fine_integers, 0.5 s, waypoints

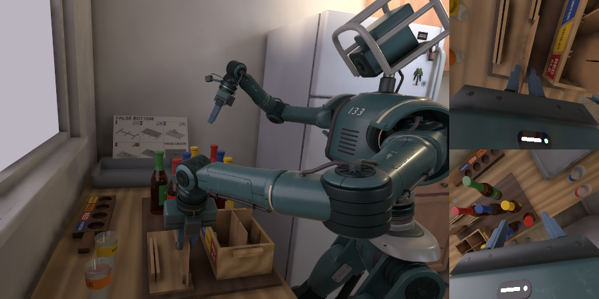R 535 -283 1147, 39 1 -92, 0 -100 -2, 69. L 523 229 913, 11 -30 -95, -93 -36 0, 18. Base. Camera 411 832 1291, 6 -97 -23, -100 -8 6
53519,-28311,114657,-30648,121,-6213,6884,52313,22890,91317,24143,-16642,3933,1759,0,0,0

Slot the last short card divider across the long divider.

53519,-28317,114656,-30648,122,-6214,6884,52339,22962,89281,24157,-16645,3948,1759,-4,-4,0
